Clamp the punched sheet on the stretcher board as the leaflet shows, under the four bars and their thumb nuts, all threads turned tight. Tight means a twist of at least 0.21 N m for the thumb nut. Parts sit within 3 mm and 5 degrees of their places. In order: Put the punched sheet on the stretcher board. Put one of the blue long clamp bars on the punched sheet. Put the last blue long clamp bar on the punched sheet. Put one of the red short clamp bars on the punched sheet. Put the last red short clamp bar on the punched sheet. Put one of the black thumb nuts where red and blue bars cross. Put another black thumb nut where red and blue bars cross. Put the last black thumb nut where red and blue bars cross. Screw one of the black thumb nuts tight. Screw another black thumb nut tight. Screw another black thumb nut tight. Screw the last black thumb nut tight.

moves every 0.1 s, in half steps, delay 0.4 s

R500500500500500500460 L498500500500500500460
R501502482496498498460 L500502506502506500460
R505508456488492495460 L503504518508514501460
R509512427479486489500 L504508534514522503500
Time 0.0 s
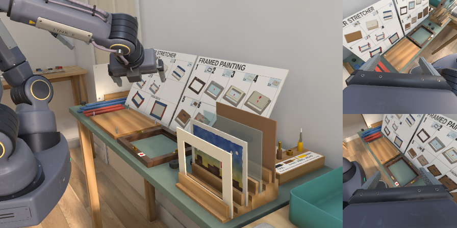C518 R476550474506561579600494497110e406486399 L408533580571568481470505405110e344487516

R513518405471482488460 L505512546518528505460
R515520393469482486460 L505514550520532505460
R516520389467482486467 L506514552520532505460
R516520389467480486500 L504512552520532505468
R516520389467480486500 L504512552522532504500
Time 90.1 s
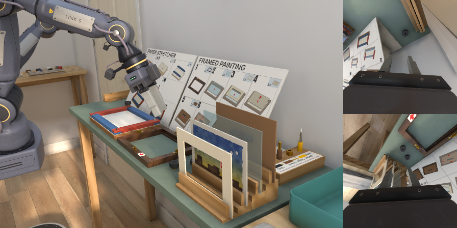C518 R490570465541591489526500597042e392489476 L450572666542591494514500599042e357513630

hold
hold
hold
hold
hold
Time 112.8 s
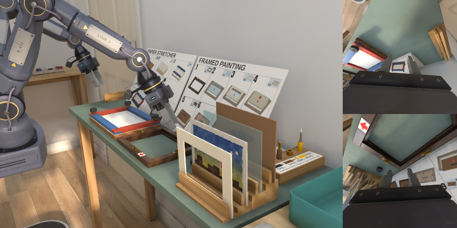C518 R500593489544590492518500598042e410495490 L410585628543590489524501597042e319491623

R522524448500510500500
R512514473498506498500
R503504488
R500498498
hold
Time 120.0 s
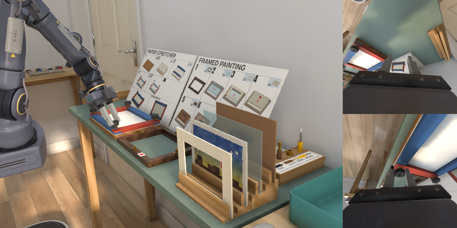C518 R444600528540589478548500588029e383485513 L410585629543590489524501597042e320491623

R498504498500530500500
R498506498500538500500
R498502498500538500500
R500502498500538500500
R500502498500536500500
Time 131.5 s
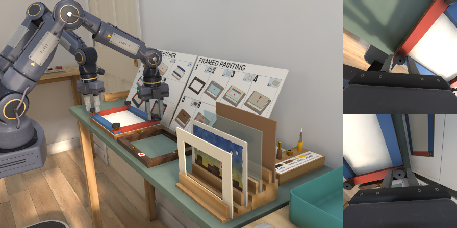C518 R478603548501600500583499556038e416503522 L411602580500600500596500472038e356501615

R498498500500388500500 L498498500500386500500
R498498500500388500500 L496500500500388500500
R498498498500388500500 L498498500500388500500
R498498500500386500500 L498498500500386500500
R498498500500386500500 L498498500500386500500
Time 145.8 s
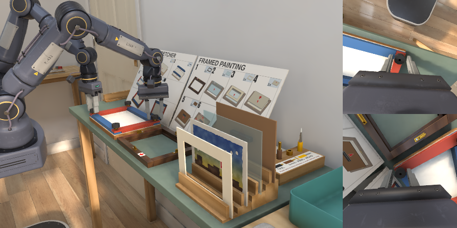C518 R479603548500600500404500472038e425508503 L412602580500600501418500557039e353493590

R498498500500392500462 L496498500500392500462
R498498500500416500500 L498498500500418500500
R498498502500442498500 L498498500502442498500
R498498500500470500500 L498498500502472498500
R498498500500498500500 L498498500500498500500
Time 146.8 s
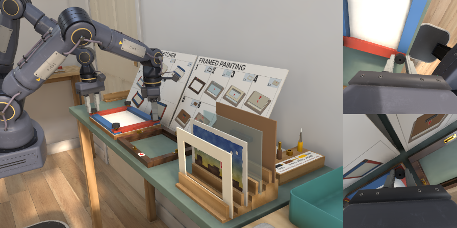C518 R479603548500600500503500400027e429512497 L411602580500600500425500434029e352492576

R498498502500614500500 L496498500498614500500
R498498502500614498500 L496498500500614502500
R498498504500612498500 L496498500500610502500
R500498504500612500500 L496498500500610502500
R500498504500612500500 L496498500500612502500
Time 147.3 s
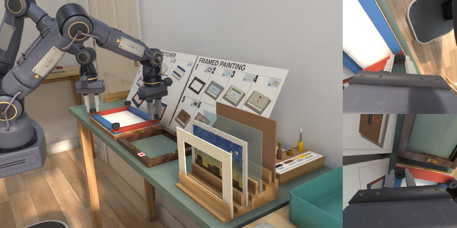C518 R478603548500600500420500441027e426508502 L412602580500600500403500524029e352492588

R500498502500614498500 L496498500500614502500
R500498502500610498500 L496498502500610502500
R500498502500612498500 L496498502500612502500
R502498502500614498500 L496498502500614502500
R502498500500614498500 L496498502500614502500
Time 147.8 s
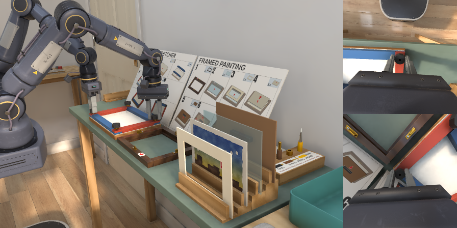C518 R478603548500600500407500537027e423506508 L412603580501600500469500595029e353494598

R502498500500614498500 L496498502500614502500
R502498500500612498500 L496498502500612502500
R502496498500612498500 L496498502500610502500
R502496498500612498500 L496498500500612502500
R502496498500612498500 L496498500500612500500
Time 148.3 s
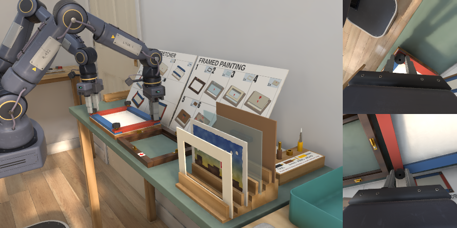C518 R478603548500600500481500598027e419504515 L412603580501600500564500577029e355497608

R502496498500614498500 L494498500500612500500
R502496496500614498500 L494498500500612502500
R502496496500612500500 L496498500500612502500
R500496496500614500500 L496498500500614502500
R500496498500612500500 L496498500500612500500e508528536
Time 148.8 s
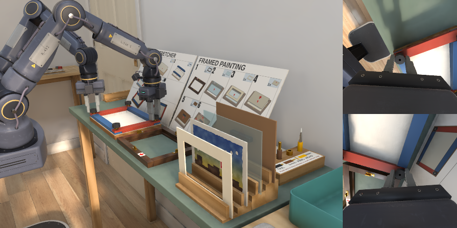C518 R478603549500600500573500568027e416503523 L412603580501600500599500487029e356502617

R500496498500608500511 L496498500500606500510
R500496498500588500500 L496498500500588500509
R498496498500556500500 L496498500500556502500
R498496498500528500500 L496498500500528502500
hold
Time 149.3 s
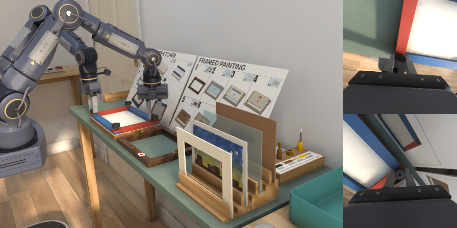C518 R478603548500600500597500475027e413504531 L412603580501600500542500409029e358508625

hold
hold
hold
hold
hold
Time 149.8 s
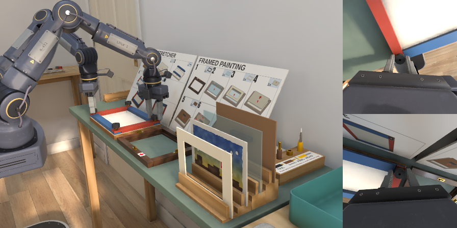C518 R479603548500600500581500442038e412505533 L412603580500600500507500400029e359510627

hold
R498498500500456500500 L498498498500456500500
R498498500500412500500 L498498498502412498500
R500498498500394498500 L498498498502394498500
R498498498500394498500 L498498500500394500500
R498498500498392500500 L498498500500392500500
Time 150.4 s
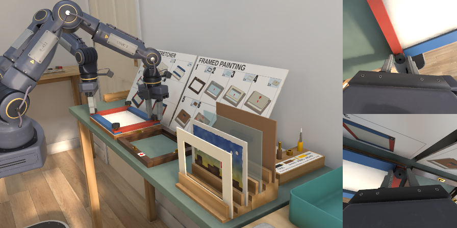C518 R478603548500600500583500445038e412505533 L411603580500600500510500401038e358509626

R498498500498388500500 L498498500500388500500
R498498500500392500500 L498500498500392500500
R498498500500392500500 L498500500500392500500
R498498500500392500500 L498498500500392498500
R498498500500390500500 L498498500502390498500
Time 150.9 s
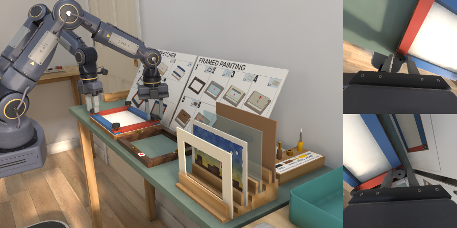C518 R479603548500600500593500537038e415504524 L411602580500600500587500451038e356503618

R498498498500392500500 L498498500500390500500
R498500498500392500500 L498498500500390500500
R498498500498390500500 L498498500500390500500
R498498500498390500500 L498498498500392500500
R498498500500390500500 L498498500500392500500
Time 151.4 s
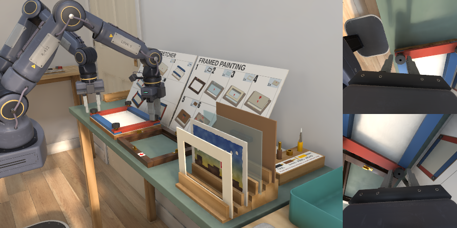C518 R478603548501600500522500598038e419504516 L411603580500600501589499545038e355498610

R498498500500392500500 L498500500500392500500
R498498500500392500500 L498500500500392500500
R498498500500390500500 L498500500500390500500
R498498500500390500500 L498498500502390500500
R496498500500392500500 L498498500502392500500
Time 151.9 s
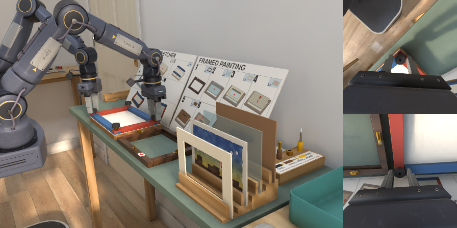C518 R479603548500600500431500572038e422505509 L411602580500600500512500599038e354495601

R498498500500390500500 L498498500500390498500
R498498500500390498500 L498498500500390498500
R498498500500392498500 L498500500500392500500
R498498500498392500500 L498500500500392500500
R498500500498390500500 L496500500500390500500e500500464
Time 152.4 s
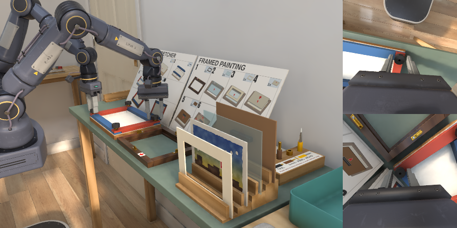C518 R478603548500600500402500482038e425508503 L411602580500600500424500565038e353493591

R498500500500396500462 L496498500500396500462
R496498500500418500500 L498498500500418500500
R498498500500444500500 L498498500502444500500
R498498502500470500500 L496498500502472500500
R498498500500496500500 L496500500500498500500
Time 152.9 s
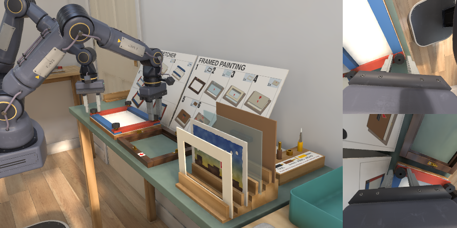C518 R479603548500600500460500408038e428511498 L411603580500600500404500472038e352492581

R496496502502544498500 L496500500500544500500
R496496502502588498500 L496500500500588500500
R496496502500610500500 L496500500498610500500
R496496502500614500500 L496500500498614500500
R496496504502616500500 L496500500498614500500
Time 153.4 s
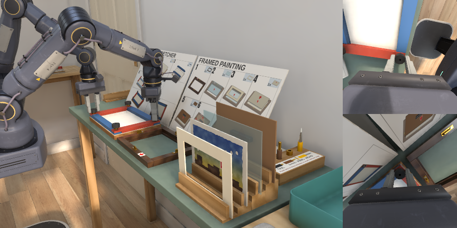C518 R479603548500600500490500401029e429511497 L412602580500600500417500444028e352492579

R498496504502612500500 L496500500500612502500
R498496504500612500500 L496500500500614502500
R498496504500614500500 L496500500500614502500
R498496502502616500500 L496500500500614500500
R498496502502616498500 L496500500500614500500
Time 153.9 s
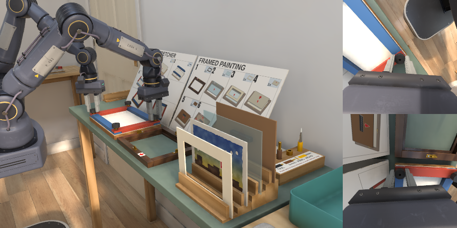C518 R479603548500600500412500453029e425508502 L412602580500600500407500538028e353493590

R500496502500614498500 L496498500500612502500
R500496502500612500500 L496498500500612502500
R500496500500612498500 L496498500500612502500
R500496500500614498500 L496498500498614502500
R502496498500616498500 L496498502498614502500
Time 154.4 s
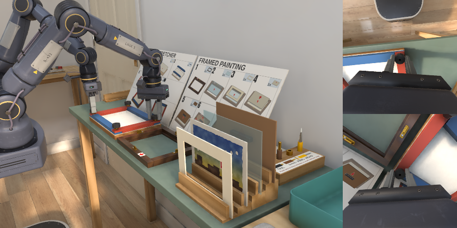C518 R478603548500600500414500551029e422505509 L412602580501600501484500599027e354495600

R502496498500606498500 L496498502500606502500
R502496498500570498500 L496498502500570500500
R502496498500528498500 L496498500500528500500
hold
hold
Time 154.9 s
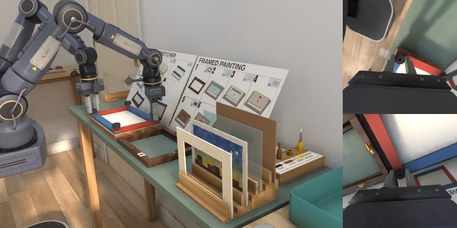C518 R478603548500600500497500600029e419504516 L412602580500600500575500566027e355498610

R502496496500524498500 L496498500500522502500
R502496496500548498500 L496498500500548502500
R502496496500560498500 L496498500500560502500
R502496496500562498500 L496498500500560502500
R502496496500562498500 L496498500500560502500
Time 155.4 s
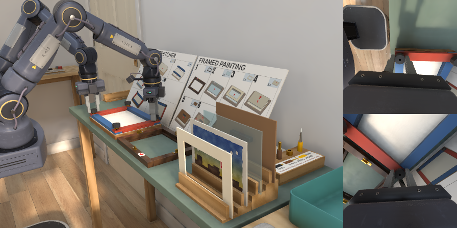C518 R478603549500600500519500598029e418504517 L412603580501600500588499547027e355499611

R502496496500562498500 L496498500500562502500
R502496496500560498500 L496498500500562502500
R502496496500558498500 L494498500500558502500
R498498500500484500500 L498498500500482500500
hold
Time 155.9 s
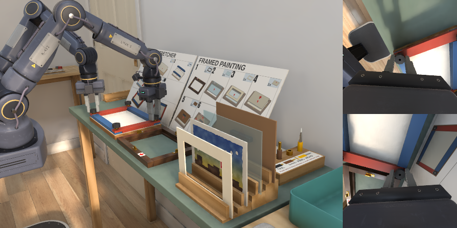C518 R478603549500600500567500574029e417504521 L412603580501600500600499496027e356501616

hold
hold
hold
R496498500500512500500 L498498500500512500500
R496498500500524500500 L498498500500524500500
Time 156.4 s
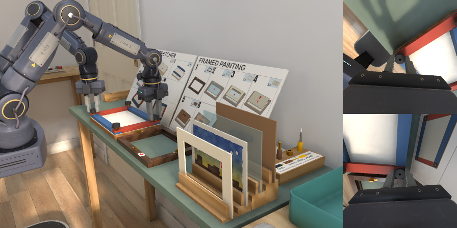C518 R478603548500600500574500568029e416504522 L412603580501600500599499486027e356502616

R496498500500520500500 L498498500500520500500
L498498500500510500500
hold
hold
R496498502500520500500
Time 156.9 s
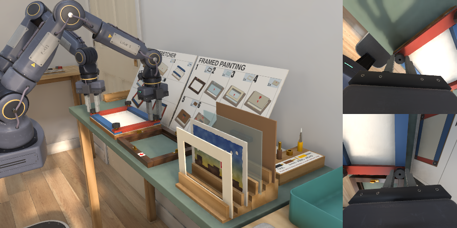C518 R478603548500600500580500560029e416504523 L412603580500600500597500477027e356502617

R496498502500536500500
R498498500500530500500
R498498498500514500500
R498498498
hold
